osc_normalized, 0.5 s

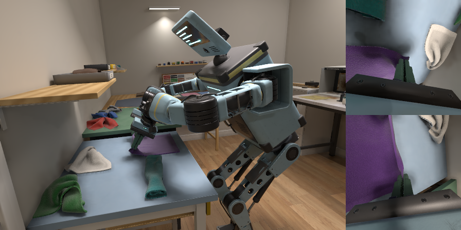R 593 -96 808, 50 21 -84, 86 1 51, 4. L 592 85 808, 51 -11 -85, 86 0 52, 3. Base. Camera 566 949 1162, -17 -95 -25, -98 19 -5

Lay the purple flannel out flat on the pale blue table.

[-0.044, 0.001, -0.072, 0.003, -0.265, 0.000, 1.00, -0.051, -0.002, -0.072, 0.001, -0.248, 0.013, 1.00, 0.000, 0.000, 0.000]
